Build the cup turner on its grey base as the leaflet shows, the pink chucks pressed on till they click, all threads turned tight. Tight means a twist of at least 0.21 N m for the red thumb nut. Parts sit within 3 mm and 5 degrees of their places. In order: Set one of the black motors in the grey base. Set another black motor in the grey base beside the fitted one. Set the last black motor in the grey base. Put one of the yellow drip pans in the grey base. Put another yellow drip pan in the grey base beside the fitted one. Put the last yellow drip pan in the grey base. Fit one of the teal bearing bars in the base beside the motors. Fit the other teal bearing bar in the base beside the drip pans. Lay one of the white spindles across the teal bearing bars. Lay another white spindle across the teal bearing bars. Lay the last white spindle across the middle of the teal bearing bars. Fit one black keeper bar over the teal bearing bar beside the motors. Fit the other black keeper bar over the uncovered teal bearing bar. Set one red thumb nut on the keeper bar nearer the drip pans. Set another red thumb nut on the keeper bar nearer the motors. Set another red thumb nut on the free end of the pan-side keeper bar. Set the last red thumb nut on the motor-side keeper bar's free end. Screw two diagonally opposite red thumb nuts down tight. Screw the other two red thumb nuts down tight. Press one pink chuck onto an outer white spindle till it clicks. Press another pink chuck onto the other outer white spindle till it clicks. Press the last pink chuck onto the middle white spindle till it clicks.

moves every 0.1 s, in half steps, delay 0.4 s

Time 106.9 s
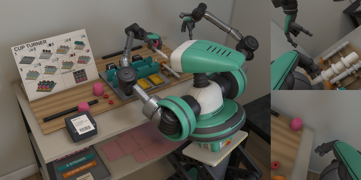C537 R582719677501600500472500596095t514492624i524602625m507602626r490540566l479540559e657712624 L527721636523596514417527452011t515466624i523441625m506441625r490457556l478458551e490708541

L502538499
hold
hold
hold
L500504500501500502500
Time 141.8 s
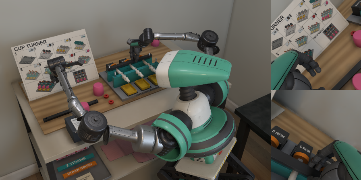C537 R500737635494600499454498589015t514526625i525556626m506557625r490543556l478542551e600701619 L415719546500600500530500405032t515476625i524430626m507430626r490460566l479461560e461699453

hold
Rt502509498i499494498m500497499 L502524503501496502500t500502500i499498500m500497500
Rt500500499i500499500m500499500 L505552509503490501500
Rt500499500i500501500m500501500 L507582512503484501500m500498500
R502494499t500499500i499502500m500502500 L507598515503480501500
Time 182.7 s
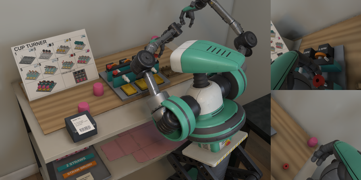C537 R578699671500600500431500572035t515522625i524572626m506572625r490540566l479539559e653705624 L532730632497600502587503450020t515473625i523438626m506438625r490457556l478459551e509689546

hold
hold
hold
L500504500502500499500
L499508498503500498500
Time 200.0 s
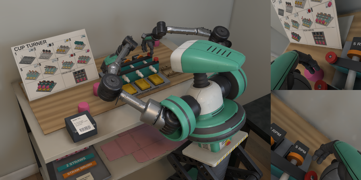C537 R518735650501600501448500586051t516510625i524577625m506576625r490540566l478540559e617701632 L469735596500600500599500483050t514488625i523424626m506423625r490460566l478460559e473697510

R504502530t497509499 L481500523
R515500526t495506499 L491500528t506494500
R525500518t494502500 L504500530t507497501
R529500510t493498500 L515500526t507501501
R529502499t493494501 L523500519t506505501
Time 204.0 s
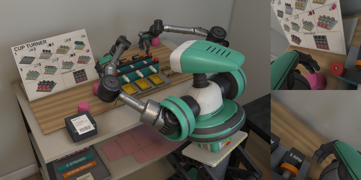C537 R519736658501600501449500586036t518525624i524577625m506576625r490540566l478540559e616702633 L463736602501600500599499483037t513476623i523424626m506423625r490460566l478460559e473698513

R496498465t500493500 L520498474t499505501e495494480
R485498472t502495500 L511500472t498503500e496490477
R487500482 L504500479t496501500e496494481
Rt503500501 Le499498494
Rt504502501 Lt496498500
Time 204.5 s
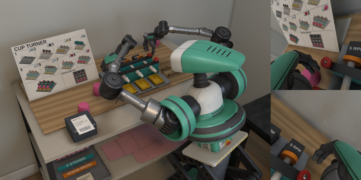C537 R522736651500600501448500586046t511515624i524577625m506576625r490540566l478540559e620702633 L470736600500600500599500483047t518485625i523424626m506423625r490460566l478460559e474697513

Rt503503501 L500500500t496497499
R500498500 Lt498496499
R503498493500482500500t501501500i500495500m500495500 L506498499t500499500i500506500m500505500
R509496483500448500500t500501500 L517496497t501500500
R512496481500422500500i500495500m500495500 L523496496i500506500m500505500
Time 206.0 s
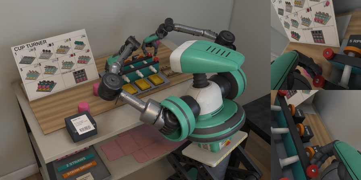C537 R522735647500600500406500533034t515514625i524564625m507563626r490540566l478540559e628709634 L474735598500600500598500483034t515486624i524437625m506437626r490460566l478460559e474696511

R502500499500548500500t502529492i498487495m499485493 L502498499500548500500t502471492i498515495m500513493
R503498498500574500500t502524492i498487495m499486493r500500497l501500497 L504498500500574500500t502476492i498515494m500513494r500500497l501500497
R503498498500594500500t503525491i497485495m499484493r500500497 L504498500502594499500t502475492i497517494m499515494r500500497
R502496499500600500500i497484495r500500497l500500498e443460490 L504496500502600499500r500500497l500500498
R502496499502590499500r500500497l500500498 L503496498502590499500t503475492r500500497l500500498e483534448
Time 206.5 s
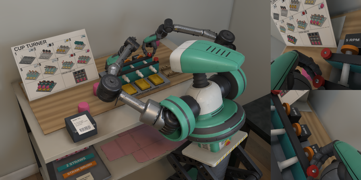C537 R522736647500600500413500550019t515527623i524561625m506560624r490540564l479540558e627707633 L473735598500600500594500465020t515474623i524439625m506440624r490460564l479460558e472697507

R503496498502564499500t505525491m500484493r500500497l500500498 L503498498501564502500r500500497l500499498
R503496498500532500500 L503496498501532502500
R504498500500510500500t507526491r500501498l500501498 Lt499474491m500512494r500499498l500499498
hold
R503498498
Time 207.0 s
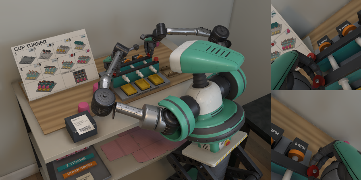C537 R522736647500600501468500595018t512527623i523560625m505560625r490540559l479540554e616699632 L473735598500600500547500412018t518474623i524440625m505442624r490460559l479460554e467705494

R503498498499504498500t508526491r499501499l500501499 L505498497501504497500t498475491i497517493r500499499l500499499
R503498498499526498500 L505498497499526498500
R503498498500550500500 L505498497500548500500
R502498496500562500500t509526491r500501499l500500499 L502498496500562500500r499499499l500500499
R502498496500560500500e448480482 L502498496500562500500e496516498
R502498496499540498500 L502498496500542500500
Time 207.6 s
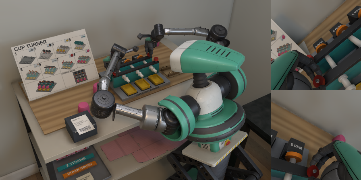C537 R522736647500600500478500598018t513527623i523560625m506559625r490542557l478541552e613698631 L474735598500600500537500407018t518473623i524440625m505442625r490459557l478458552e466706493

R502498496500518500500
Lt496476492r500499500
Rt511526491r500501500
R501498497499500498500
hold
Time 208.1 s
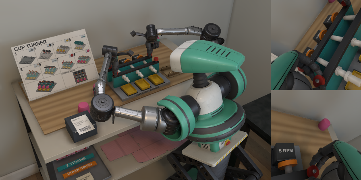C537 R523736647500600501517499599018t512527623i523560625m506559625r490542556l478542551e604695628 L474735598500600501499501400017t519473623i524440625m505442624r490458556l478458551e465709492

Rt512527490
hold
R500498496500514500500e489486490 L502498496499510498500
R500498496500538500500e468466475 L502498496499528498500t495476492m501513494
R500498496500558500500e453454461 L502498496500544500500
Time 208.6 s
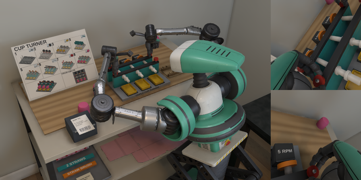C537 R523736647501600500517499599018t512527623i523560625m506559625r490543556l478541551e604695628 L474735598500600501499501400017t518473623i524440625m505442625r490457556l478458551e465709492

R500498496500566500500t513526490e444454454 L502498496500548500500
R500498496500554500500e453468461 L502498496500540500500
R499498498500530500500
R501498497 Lt494475491m499512494
Rt516527490i497485494m499483492
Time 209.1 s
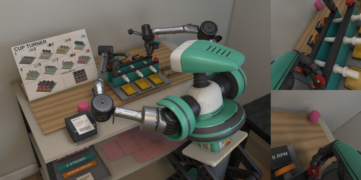C537 R523736647501600501552499585018t512527623i523560625m506560625r490543556l478541551e596687622 L474735598500600501472501404018t518473624i524440625m506441625r490457556l478458551e465711494

hold
R498498497498506501500 L501498495499506498500
R498498497498528501500e475496485 L501498495499526498500
R498498497498552501500e459496474 L500498496498550501500
R498498497500564500500t518527490 L500498496500564500500
R498498497500564500500e447510474 L502498496500564500500t493476491i496518493m501513493
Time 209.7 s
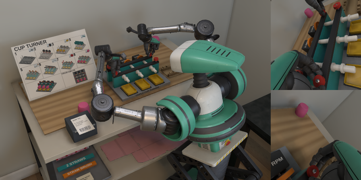C537 R523736647501600500559499581017t511527623i523559625m505559625r490543556l478541551e593685619 L474735598500600501466501406017t517473623i524440625m505442625r490457556l478458551e465712496

R497498499501544502500 L502498496499542498500
Rt520527490i497484493m501487493 L502498496497520499500
R499498498t510526490m501485492 Lt492476491m499511495
hold
R497498499500502500500 L501498495500502500500
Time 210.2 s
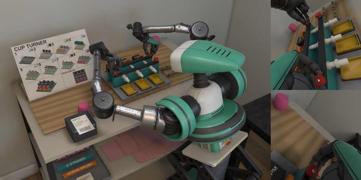C537 R523735647500600500587499549017t518527623i523560625m504559625r490543556l478541551e583686614 L474735598500600501430501428018t518473623i523439626m506443624r490457556l478458551e466714505

Rt507526491m500484492
hold
R497498499500510500500e488496488 L500498496500512500500t491476491m501511494
R499498498500526500500e474494476 L500498496500530500500
R498500497500540500500e461494463 L500498496498544501500
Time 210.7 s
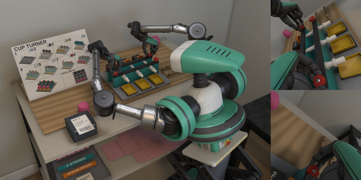C537 R523735647501600500588499547017t519527623i524559625m505559625r490543556l478541551e582686614 L474735598500600501429501429017t518473623i523439626m505443625r490457556l478458551e467714505

R498500497500544500500t507526490i497485494e454498455 L501498495497550499500
R498498497500536500500e460502461 L501498495498540501500
Rt498520493m500482491 L500498493500524500500t488475490m500509495
R498496492 L501496490t497473490i497524491m500511496
R499496491499502503500t498524491i497486495m501477489 Lt504476492i497524491
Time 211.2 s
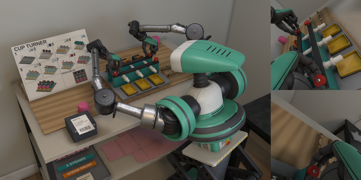C537 R523736648501600500596499527012t525531623i523556624m505559625r490543556l478541551e576685607 L474735599500600500415500448018t519474624i523438626m505444624r490457556l478458551e469714512

R498496489 Lt514483495i497521493m499512495
Lt515485496i496520493m499512494
Rt497527490m498479490 L492496486
L490488487t513496500i499511496m503507496r500501502l500501501
L488476488t510510505i503498499m504492500r500503504l501502505
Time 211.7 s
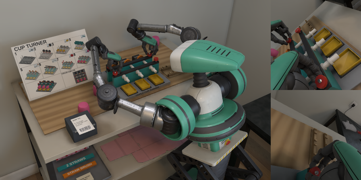C537 R523735648500600500598500519012t522529623i523555624m505560626r490543556l478541551e574685605 L475735600501600501410501457000t503457618i523444625m506449623r490457556l478458551e470714515

Rt496527490i498489496 L490468487t508522506i503484500m503479501r500502508l500501505
L495468487t508525506i502483499m502481501r500501507l501501507
Rm494477488 L499482491t505516503i502488499
L501492497t503506501i501497499r500500502l501501503
Rt497526490i499489495m495475487 L498496497t502501500r500500501
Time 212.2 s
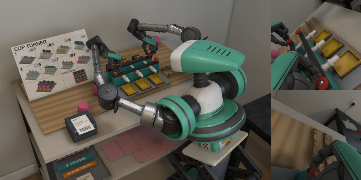C537 R523735649500600501598500518012t520529624i522554624m511560627r490543556l478541551e573685605 L475732599500600500409501458001t507458620i522441626m505444624r490459559l478460554e470712516

Rt499527489i499489494m499478489
L499496494
hold
hold
L501502497
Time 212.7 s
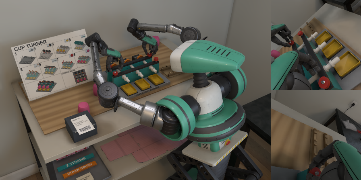C537 R523735649500600501598500519012t519530624i523553624m505561627r490543556l478541551e573685605 L474729598500600500410500457037t515479624i524427625m507428625r490460566l479461560e471711516

L500514496
Rt496526490i496488495m506479490 L500526496
L500528496
L502522496
hold
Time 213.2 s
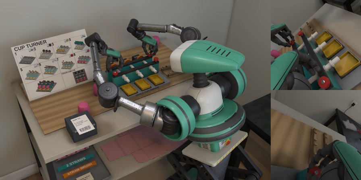C537 R523735648500600501598500519010t520530623i524553624m499559627r490543556l478541551e573685605 L474730598500600500410500457036t515479624i524427625m507428625r490460566l479461560e470712516

hold
Rt495526489i498486493m503478488 L500498496
hold
Rm501479489
Rt493527490m498481491
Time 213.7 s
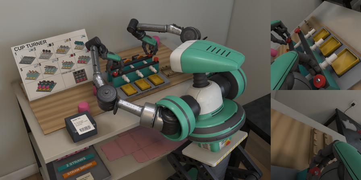C537 R523735649500600501598500519012t520530623i522554625m501560627r490543556l478541551e573685605 L474735598500600500410500457036t515479624i524427625m507428625r490460566l479461560e470714515

Rt493527489i497487494m495482492
L498496492
hold
Rt496526490i497491496m496479490 L500496493
hold
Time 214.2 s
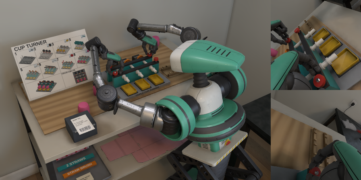C537 R523735649500600501598500518012t519530623i523552623m510561628r490543556l478541551e573685605 L474735598500600500410500457036t515479624i524427625m507428625r490460566l479461560e469714515

hold
Rt498526490m498477489
R498498485498490501500t499514496i498496498m499488495 Lt500498500m500502499
R498498485497476499500t501500500i500501500m501500500e516486504 L500498496500498500500t501488498i499505499m500506498r500500499l500500499
R498498485497472499500t500499500m501501500e522484505 Lt500497500i500501500m500502500r500500501l501500500
Rt498498500i500500499m500501500e515490502 L500498496500496500500t501488498i499506499m500506499r500500498l500500499
Rt498498500i500499499m500501499 L502498496500494500500t500504501i500499501m500498501r500500501l500500501
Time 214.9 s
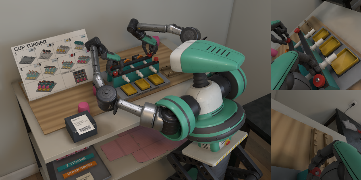C537 R523735649500600501598500519011t518530623i523550623m505562628r490543556l478541551e574685605 L474735598500600500410500457036t515479624i524427625m507428625r490460566l479461560e469714514

Rt498497500i499499499m500501499 L502498496500490500500t500506501
R501500490500498500500t497492500i500511500m500509497r500498503l500499503 L503496498500476500500t500507501r500500501e492496475
Rt497491500i500518500m499511496r500499503 L501496497500452500500t500503500
R501498495t498494501i498519500m499507498r500498506l501498506 L499496498500426500500t500499500
Rt499500501i498511501m500501500r500500504 L499498498501404502500t500499500e483490417
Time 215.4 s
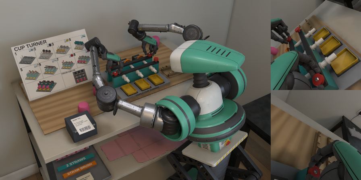C537 R522735648500600501595499532018t519527624i525555624m507566628r490543556l478541551e576683605 L474735597500600500411500454027t515473624i523431625m507432625r490460566l479461559e469715513

Ri499501501m500497501r500500502l500500503 L500500500501392502500
Rt499502500i500497501r500500502l500500502 L502500499502388499500
L502498499502388499500e503468454
Ri500498500r500500502 L502498499502388499500
Rr500500502l501500501 L503496501500388500500
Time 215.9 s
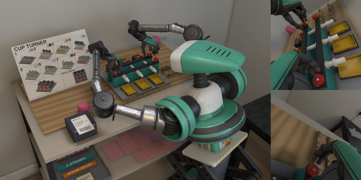C537 R523735647500600501595499533041t516520625i524576625m506575625r490541562l479539557e576683605 L474735597500600499450499413032t515477624i523429626m507430625r490460566l479461560e465713497

L501500502500386500500e515456533
Rr500499501 L499500503500386500500
Rr500499501 L498500501500386500500e527452568
L500496500498394501500
L502496499498408501500
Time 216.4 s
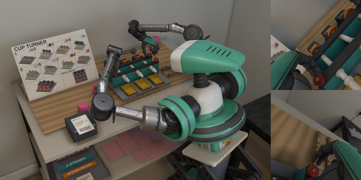C537 R523735647500600501595499533036t515521624i524572625m506573626r490541565l479539559e576683605 L474735597501600500543500410033t515477625i523429626m507430625r490460566l479461560e467704494

L502500499498436501500
L502502499497468499500
L499500498497490499500
hold
hold
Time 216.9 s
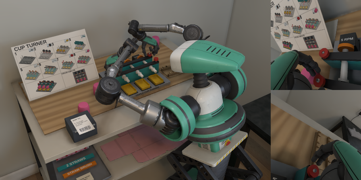C537 R523735647500600501595500533036t515521624i524572625m506573626r490540566l479539559e576683605 L474735597500600501598500479033t515477625i523429626m507430625r490460566l479461560e473696509

hold
hold
L503500501
L504500502
hold
hold
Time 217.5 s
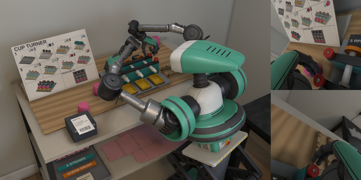C537 R523735647500600501595499533036t515521624i524572625m506573626r490540566l479539559e576683605 L474735597500600500599500483033t515477625i523429626m507430625r490460566l479461560e474696511

hold
Lt500497500i500504500m500503500
L500500500500502500500t500494500i500506500m500505500
Li500506500m500505500
L500500500500504500500t500495500i500506500m500505500
L500498500500508500500t500501500i500506500m500505500
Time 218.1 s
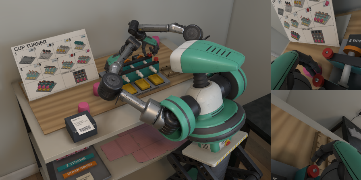C537 R523735647500600501595499533036t515521624i524572625m506573626r490540566l479539559e576683605 L474735598500600500599500483031t515476625i523430626m507430625r490460566l479461560e474696511

L500498500500516500500t500498499i500502499m500501499
L502500499500534500500t501486496i499506498m499505498r500500498l500500498e489504469
L502500499502552499500t502474492i499511496m499509496r500500497l501500497
L502498499502562499500t502468487i498515494m499513494r500500497
L500498500502560499500t500469488i498516494r500500497l501499497
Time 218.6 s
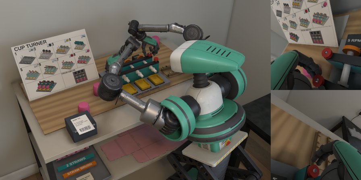C537 R523735647500600501595499533036t515521624i524572625m506573626r490540566l479539559e576683605 L474735598500600499597499475022t516473625i524437626m506436625r490460566l479461560e473696510

L500498500501540502500i497517494m500512495r500500497
L501496502501518502500t498470488r500500497l500500498
Lt496470488i497517494r500500497l500500498
hold
Lt495471488r500499497l500499498
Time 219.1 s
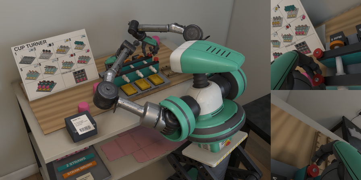C537 R523735647500600501595499533036t515521624i524572625m506573626r490540566l479539559e576683605 L474735597500600500578500438017t520470624i524437625m505439624r490460562l479460556e469700500

L501498502500510500500e500496493
L499498503500528500500
L501498502500542500500t493471488r500499499l500499498
L501498502502548499500
L502498503502538499500
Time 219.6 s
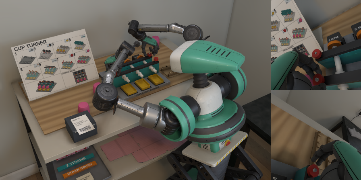C537 R523735647500600501595499533036t515521624i524572625m506573626r490540566l479539559e576683605 L474735597500600500576500435017t520470624i524437625m505439625r490459558l479459553e469700499

L502498503500522500500t491471488r499499499
L505496504500508500500
Lt488471487i497518493m502507496r500498499
hold
R502494499t500497500i500503500m500503500 Lt495478492i498514495m501505497r500499500
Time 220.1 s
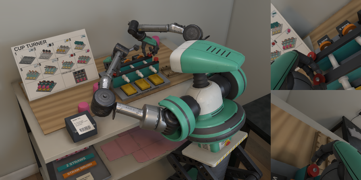C537 R522735647500600501595499533036t515521624i524572625m506573626r490540566l479539559e576683605 L473735597500600500553500415016t522470624i524437626m504442624r490458556l478459551e467704494

R503468501500498500500t500496500i500505500m500504500e503498501 Lt496492498i499505499m500502499r500501500
R503442498500490500500i500504500e508486493 Lt500501500i500499500m499500500
R508440493498462501500t500498500e538468501 Lt499501500i500499500m499499500
R511456487500430500500e573462521 Lt499501500i500498500m500497500
R514480485500406500500e600470543 L507498503t499501500i500498500m500496500
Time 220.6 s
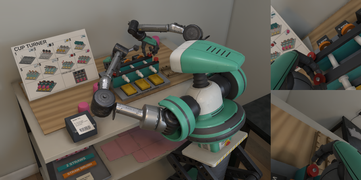C537 R522731647501600501594499534042t515518624i524576625m506576626r490540566l479539559e576682605 L473735597500600500553500415017t523471624i524436626m505441624r490457556l478458551e467704494

R515492482501396502500e610476544 Lt498505500i500495500m501493500r500501502l500501501
R513502478501392502500e614492546 Lt495510500i500490500m501486501r500503503l500501503
R513504476500392500500e612514551 Lt494510500i500490500m502486501r500501505
R513506476500392500500e608540559 Lt495506500m502491501r500501504l501501506
R513506478500392500500e604562561 L500494500m501498500r500500503l500500504
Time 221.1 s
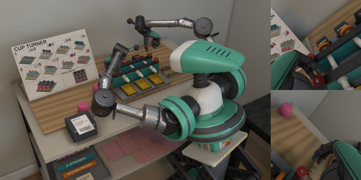C537 R525724644500600500559499581044t515517624i524577625m506576626r490540566l479539559e594675611 L474735598500600500552500414025t522474624i524433626m504436624r490458556l478459551e467704494

R514506480500392500500e598568551 L498470501500498500500r500500502l500500503
R515506479499392498500 L496446505500494500500t499500500r500500502l500500502
R514506477499392498500 L483444526500474500500r500500502e519460540
R514506477500394500500 L472462550500452500500r500500502
R512508481498400501500 L465486566498440501500r500500502
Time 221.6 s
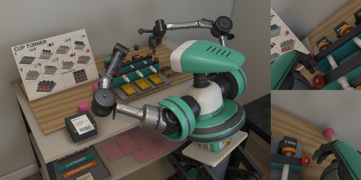C537 R528726638500600501469499595044t515517624i524577625m506576626r490540566l479539559e621685624 L474733598501600500552500415046t516483624i524423626m506423625r490460562l478460557e467703495

R511508484497408499500 L465508563498440501500l501501501
R506516487497430499500e520530507 L472524547500454500500r500500501
R504524491497454499500 L481532527501472502500
R501532495499478498500 L492536510501488502500
R501536497 L498536501
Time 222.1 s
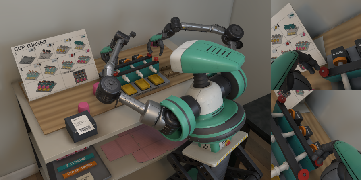C537 R531727633500600501407500536044t515517624i524577625m506576626r490540566l479539559e636699629 L468726609501600500580499440045t515483624i524423626m506423625r490460565l478460559e474696511

R501526497 L500524500
hold
hold
R502500499
hold
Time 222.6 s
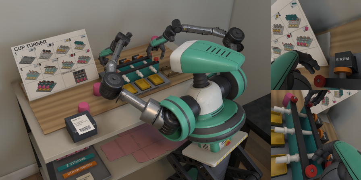C537 R531734632501600501401500516044t515517624i524577625m506576626r490540566l479539559e638703630 L465734613500600500587500450045t515483624i524423626m506423625r490460566l479461560e475698516

hold
R482502490 L481502495
R463504480 L461504493
R455504483 L453506500e497504495
R462502495 L463504508
R470500509 L474500518i500501500
R475500517t499506499 L481502523t502493500
